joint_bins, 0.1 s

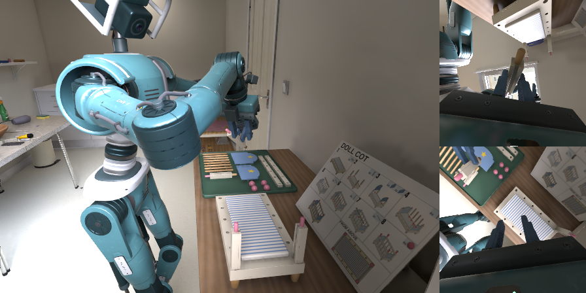R joints 85 48 -70 125 -89 84 11, 395 -103 1130, 18 34 -92, 90 -43 2, 36. L joints 65 59 -82 99 -33 62 -115, 395 122 1038, -23 -90 -37, 85 -37 36, 21. Torso joints 478. Base. Camera 360 -794 1352, -4 94 -35, 100 4 0

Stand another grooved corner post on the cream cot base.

129 122 130 126 128 125 121 84 124 129 132 132 137 119 130 0 128 128 128 128
